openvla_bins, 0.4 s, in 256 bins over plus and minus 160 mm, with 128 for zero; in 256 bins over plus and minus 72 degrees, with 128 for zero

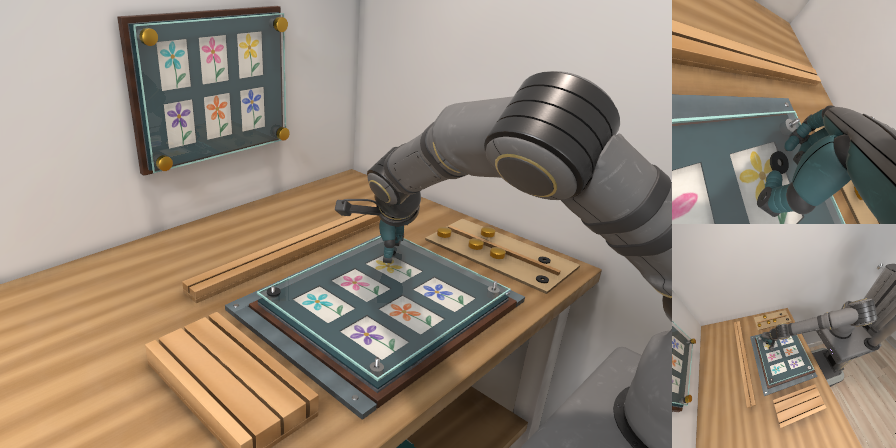R 93 53 952, -2 89 45, 25 -43 87, 16, tips 14 19 91, 14 60 91, 5 37 62. Base. Camera 511, 2 -89 -45

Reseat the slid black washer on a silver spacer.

128 128 128 128 128 128 27 129 131 128 129 121 128 128 128 128 128 128 128
